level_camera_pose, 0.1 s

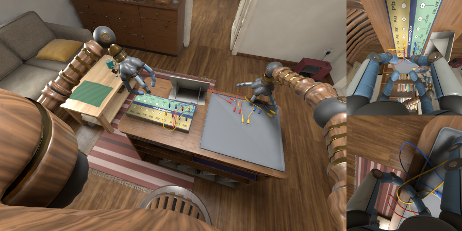R 585 790 680, 16 97 16, -69 23 -68, 18, tips 0 -17 163, 142 0 161, -1 21 166, -146 0 157. L -140 559 544, 49 86 -16, -36 37 86, 50, tips 0 35 179, 35 0 178, 0 -35 179, -35 0 179. Base. Camera 811, 0 83 55, 100 0 0
R646698420516597516431523432018t500500500i500500500m500500500r500500500 L465640386549586484464537586050t500500500i500500500m500500500r500500500 B500500500

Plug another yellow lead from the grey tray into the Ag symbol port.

R646698420516597516431523432019i504500496m501500500
